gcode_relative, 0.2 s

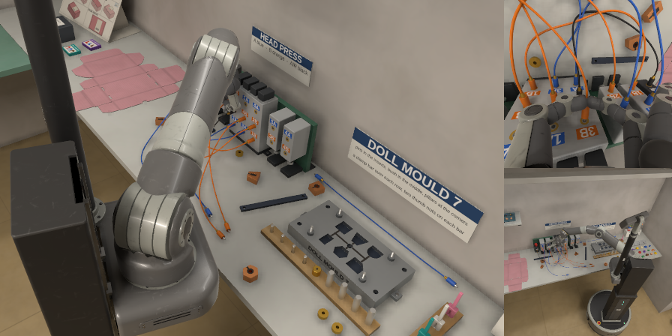R 441 739 158, 15 32 -94, -32 91 26, 0, tips 0 -13 159, 30 121 160, 0 7 161, -30 126 156. Base. Camera -22 -604 1107, 30 69 -66, 94 -35 6

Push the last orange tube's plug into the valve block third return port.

G91 G1 X0.2 Y-1.2 Z4.9
M100 (index) 0.0 1.1 -1.1
